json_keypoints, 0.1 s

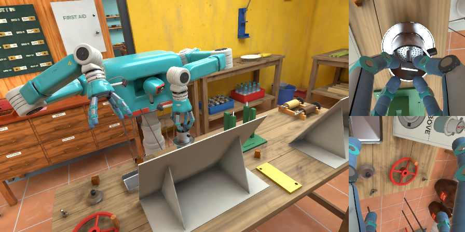R 474 -280 1094, 47 0 -88, 69 -62 37, 126, tips 0 -73 123, 72 0 123, 0 72 123, -72 0 123. L 442 2 955, -1 0 -100, -80 -60 1, 27, tips 0 20 123, 20 0 123, 0 -20 123, -20 0 123. Base. Camera 1095 -339 1358, -82 38 -43, 47 88 -11
{"right": {"points": [418.2, -280.9, 1199.7, 423.6, -235.2, 1067.0, 525.2, -325.7, 1120.4], "thumb": [0.0, -72.6, 123.2], "index": [72.4, 0.0, 123.3], "middle": [0.0, 72.4, 123.3], "ring": [-72.4, 0.0, 123.3]}, "left": {"points": [443.4, 1.5, 1074.9, 423.6, -12.7, 955.1, 461.2, 15.7, 954.8], "thumb": [0.0, 20.2, 122.9], "index": [19.7, 0.0, 122.9], "middle": [0.0, -20.4, 123.1], "ring": [-20.1, 0.0, 123.0]}, "base": [0.0, 0.0, 0.000]}

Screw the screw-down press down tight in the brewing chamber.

{"right": {"points": [417.9, -280.9, 1199.7, 423.4, -235.2, 1067.0, 525.0, -325.6, 1120.5], "index": [72.3, 0.0, 123.3]}, "left": {"points": [443.0, 1.5, 1074.4, 432.1, -19.6, 954.4, 451.4, 23.0, 954.3], "thumb": [0.0, 19.7, 123.3], "index": [19.8, 0.0, 122.5], "middle": [0.0, -20.5, 123.0], "ring": [-20.2, 0.0, 123.0]}}
